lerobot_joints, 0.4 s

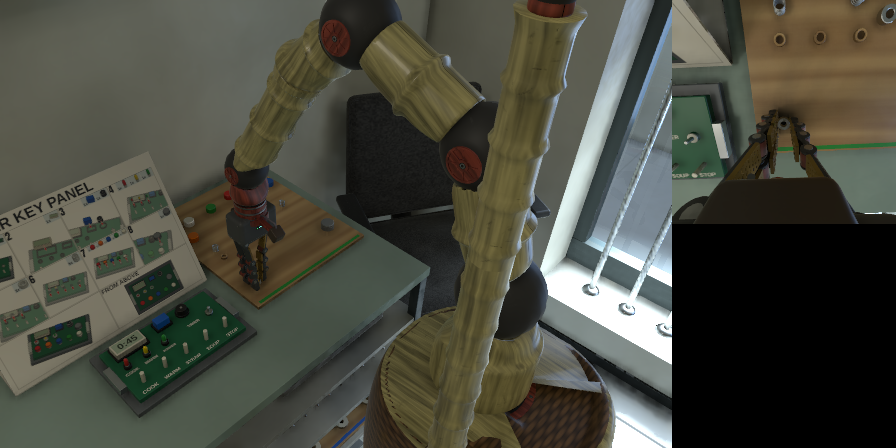R joints -4 17 37 95 0 31 4, 552 37 31, 0 0 -100, 0 -100 0, 16. Torso joints 178. Base. Camera -213 612 946, 53 -57 -63, -72 -70 2
{"j1.pos": -3.9, "j2.pos": 16.9, "j3.pos": 36.6, "j4.pos": 95.2, "j5.pos": 0.1, "j6.pos": 31.3, "j7.pos": 3.8, "grip.pos": 12, "t1.pos": 177.6, "forward.pos": 0.0, "left.pos": 0.0, "turn_left.pos": 0.0}

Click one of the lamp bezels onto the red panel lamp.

{"j1.pos": -4.4, "j2.pos": 14.8, "j3.pos": 35.5, "j4.pos": 96.0, "j5.pos": 0.0, "j6.pos": 33.6, "j7.pos": 4.1, "grip.pos": 7, "t1.pos": 177.7, "forward.pos": 0.1, "left.pos": -0.1, "turn_left.pos": 0.0}
